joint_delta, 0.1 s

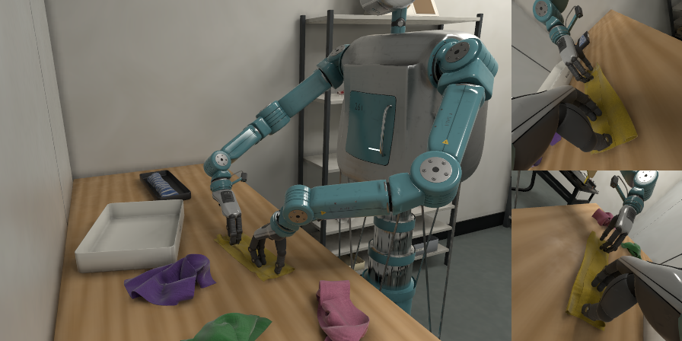R joints 56 17 -70 47 96 -54 -75, 515 -90 17, 0 0 -100, 8 100 0, 37, tips 15 21 124, 21 72 125, 4 73 125. L joints 41 25 -56 72 69 -50 -42, 484 101 17, 0 0 -100, -37 93 0, 38, tips 15 -20 124, 21 -73 125, 4 -73 125. Torso joints 376. Base. Camera 849 914 532, -36 -89 -29, -92 38 -2

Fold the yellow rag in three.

R500493500488500500495475t502520495i500487497m500494498 L500495499490501502494474t502478495i500512497m500507498 B500500500
